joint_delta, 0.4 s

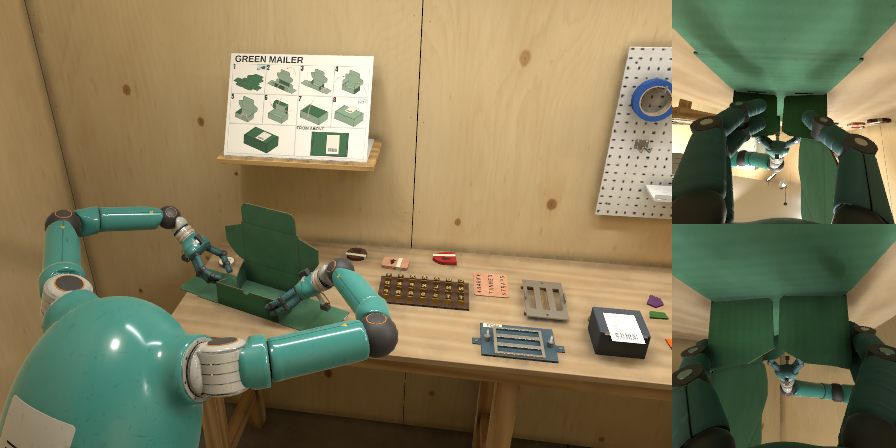R joints 99 72 -68 98 -50 48 33, 552 -67 868, 3 79 -61, -100 2 -3, 126, tips 0 -85 139, 12 68 146, -12 70 146. L joints 108 82 -84 90 -30 57 10, 561 170 870, 1 -78 -63, 100 0 1, 40, tips 0 29 145, 12 -27 147, -12 -28 147. Torso joints 342. Base. Camera -609 -904 1863, 76 44 -47, 49 -87 -2

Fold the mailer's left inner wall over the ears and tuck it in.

R499494497495500508496496t500524509i500476503m500492503 L551566490464449623514499t500500500i500500500m500500500 T498 B500500500
